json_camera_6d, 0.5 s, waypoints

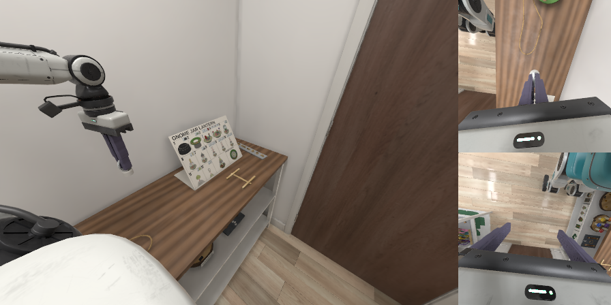R 378 240 17, 0 85 53, -76 -34 55, 128. L -325 38 477, 0 85 53, -93 -20 32, 5. Base. Head 40 32. Camera 589, 0 -85 -53
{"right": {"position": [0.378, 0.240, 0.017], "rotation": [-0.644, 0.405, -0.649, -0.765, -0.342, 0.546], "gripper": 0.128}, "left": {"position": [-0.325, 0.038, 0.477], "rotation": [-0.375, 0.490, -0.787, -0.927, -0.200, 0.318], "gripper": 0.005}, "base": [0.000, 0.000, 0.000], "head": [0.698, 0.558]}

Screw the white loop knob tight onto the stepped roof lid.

{"right": {"position": [0.378, 0.239, 0.018], "rotation": [-0.644, 0.405, -0.649, -0.765, -0.342, 0.546], "gripper": 0.128}, "left": {"position": [-0.325, 0.038, 0.477], "rotation": [-0.376, 0.489, -0.787, -0.927, -0.199, 0.318], "gripper": 0.000}, "base": [-0.150, 0.000, -0.006], "head": [0.697, 0.559]}
